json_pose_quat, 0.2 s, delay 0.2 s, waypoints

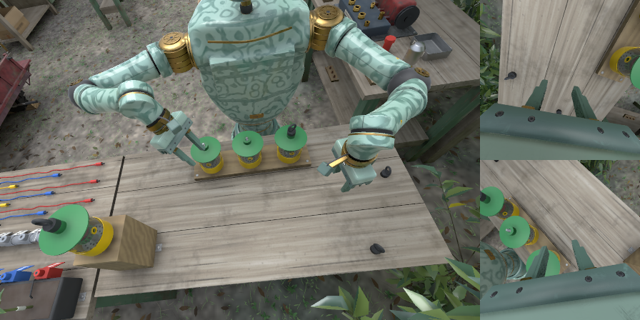R 432 -200 1059, 23 41 -88, 87 -50 0, 46. L 542 196 1006, 0 0 -100, -99 -11 0, 48. Base. Camera 782 -32 1581, -51 -7 -86, 8 99 -12
{"right": {"position": [0.432, -0.200, 1.059], "rotation": [0.123, -0.840, -0.485, -0.208], "gripper": 0.046}, "left": {"position": [0.542, 0.196, 1.006], "rotation": [0.001, 0.745, -0.667, -0.001], "gripper": 0.048}, "base": [0.000, 0.000, 0.000]}

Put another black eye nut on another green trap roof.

{"right": {"position": [0.432, -0.201, 1.058], "rotation": [0.124, -0.840, -0.485, -0.209]}, "left": {"position": [0.541, 0.196, 1.006], "rotation": [0.003, 0.746, -0.666, 0.000]}, "base": [0.037, 0.000, 0.002]}
